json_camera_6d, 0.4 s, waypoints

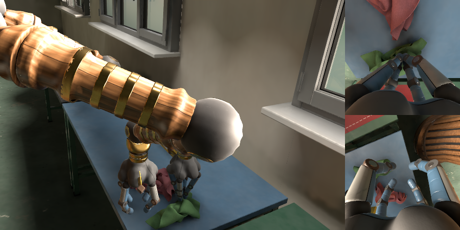R -119 302 987, -6 91 40, -82 -28 50, 56, tips 0 -38 179, 38 0 179, 0 38 179, -38 0 179. L 36 316 1148, -6 91 40, 28 -37 89, 2, tips 0 10 182, 10 -1 184, 1 -12 184, -12 2 184. Base. Camera 808, 6 -91 -40
{"right": {"position": [-0.119, 0.302, 0.987], "rotation": [-0.571, 0.300, -0.765, -0.819, -0.276, 0.503], "gripper": 0.056, "thumb": [0.000, -0.038, 0.179], "index": [0.038, 0.000, 0.179], "middle": [0.000, 0.038, 0.179], "ring": [-0.038, 0.000, 0.179]}, "left": {"position": [0.036, 0.316, 1.148], "rotation": [-0.958, -0.166, 0.232, 0.279, -0.372, 0.885], "gripper": 0.002, "thumb": [0.000, 0.010, 0.182], "index": [0.010, -0.001, 0.184], "middle": [0.001, -0.012, 0.184], "ring": [-0.012, 0.002, 0.184]}, "base": [0.000, 0.000, 0.000]}

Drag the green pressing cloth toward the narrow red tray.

{"right": {"position": [-0.117, 0.307, 0.993], "rotation": [-0.571, 0.300, -0.765, -0.819, -0.276, 0.503], "gripper": 0.056, "thumb": [0.000, -0.037, 0.180], "index": [0.038, 0.000, 0.179], "middle": [0.000, 0.038, 0.178], "ring": [-0.038, 0.000, 0.179]}, "left": {"position": [0.037, 0.310, 1.146], "rotation": [-0.958, -0.166, 0.232, 0.279, -0.372, 0.885], "gripper": 0.000, "thumb": [0.000, -0.003, 0.174], "index": [-0.011, 0.000, 0.173], "middle": [0.000, 0.011, 0.174], "ring": [0.011, 0.000, 0.174]}, "base": [0.000, 0.000, 0.000]}
